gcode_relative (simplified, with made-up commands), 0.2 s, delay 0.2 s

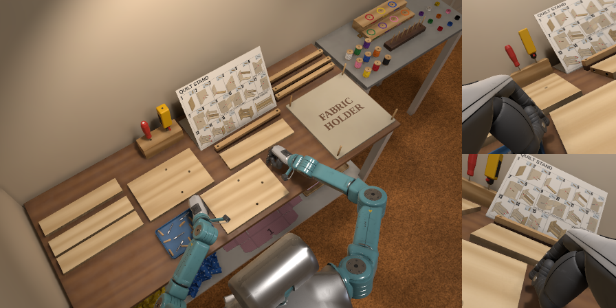R 674 -238 857, 25 38 -89, 95 6 29, 0, tips 21 44 80, 17 48 125, 6 44 75. L 589 84 859, 41 -25 -88, -90 -29 -34, 0, tips 22 -44 81, 17 -47 124, 6 -44 74. Base. Camera -104 177 2397, 48 -16 -86, -34 -94 -2

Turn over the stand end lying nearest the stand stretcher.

T1 G91 G1 X-1.3 Y3.1 Z-4.3
T2 G91 G1 X0.3 Y-3.1 Z-4.5
